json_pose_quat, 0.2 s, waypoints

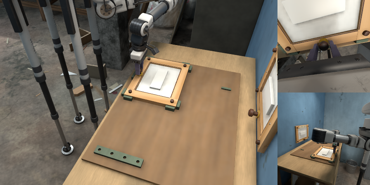R 439 -242 901, -1 0 -100, -24 -97 1, 38. Base. Camera 537 -1155 1594, -8 73 -68, 100 10 -2
{"arm": {"position": [0.439, -0.242, 0.901], "rotation": [0.002, 0.993, -0.118, -0.005], "gripper": 0.038}, "base": [0.000, 0.000, 0.000]}

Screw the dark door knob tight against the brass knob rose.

{"arm": {"rotation": [-0.001, 0.989, 0.147, -0.005]}}
